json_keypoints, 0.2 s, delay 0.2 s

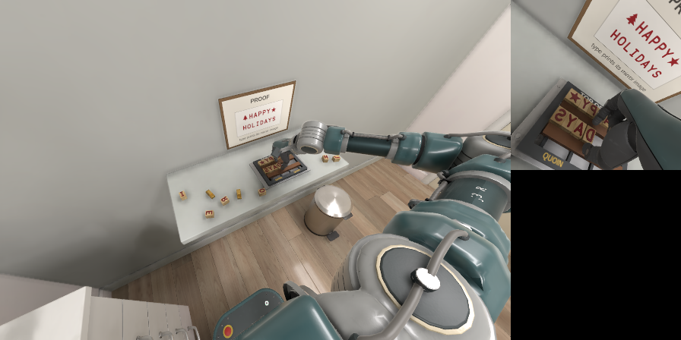R 466 -345 891, 0 -1 -100, 100 -3 0, 18, tips 15 24 124, 15 70 125, 6 45 63, -10 43 56, -22 41 51. Camera 119 -43 1384, 56 -31 -77, -49 -87 0
{"arm": {"points": [465.6, -343.6, 1010.8, 446.8, -344.0, 890.7, 484.7, -345.2, 890.8], "thumb": [14.6, 24.4, 124.1], "index": [15.2, 69.8, 124.9], "middle": [6.3, 45.0, 63.4], "ring": [-10.0, 43.1, 56.0], "little": [-21.8, 41.2, 51.1]}}

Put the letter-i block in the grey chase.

{"arm": {"points": [471.3, -309.2, 1026.2, 452.8, -309.5, 906.1, 490.0, -310.4, 906.2], "thumb": [14.6, 23.2, 124.1], "index": [15.2, 68.4, 124.9], "middle": [6.3, 43.5, 72.3], "ring": [-9.9, 38.8, 62.7], "little": [-20.8, 39.2, 56.1]}}
